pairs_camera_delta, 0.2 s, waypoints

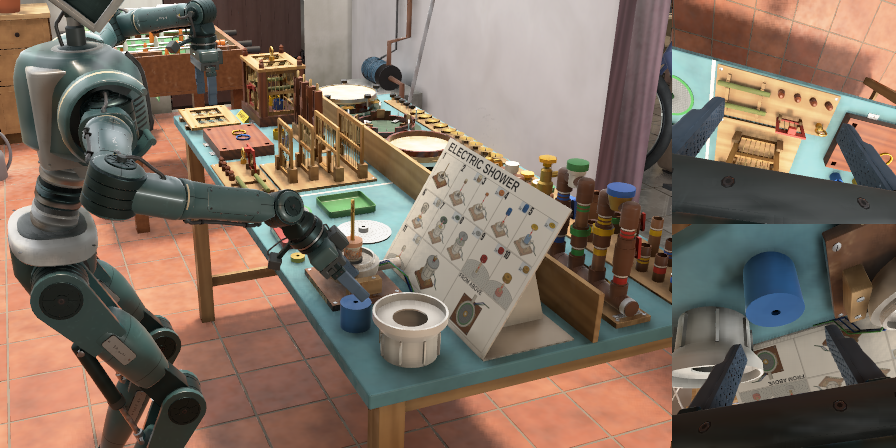R 37 108 1487, 63 65 43, -19 -41 89, 78. L -334 -335 2085, 0 91 41, -39 -37 84, 110. Base. Camera 791, 0 -91 -41

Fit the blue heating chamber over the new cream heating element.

R: position x=+0 y=+23 z=+9 rotation rx=+0.1 ry=-0.1 rz=+0.0 grip=+1 | L: position x=+0 y=+0 z=+0
